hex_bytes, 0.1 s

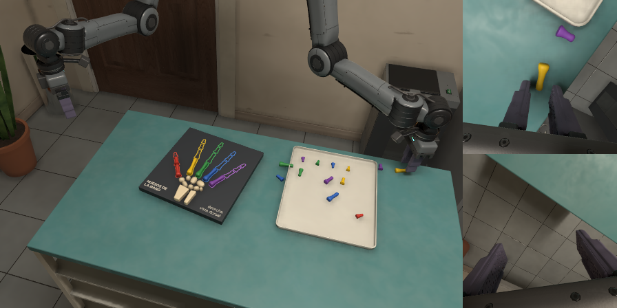R -493 705 897, 0 100 0, 46 0 -89, 94. L 555 857 794, 0 100 0, -4 0 100, 27. Base. Camera 892, 0 72 70, 100 0 0

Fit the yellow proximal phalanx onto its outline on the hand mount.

80080080080080080000080080284D800800800B52800800800
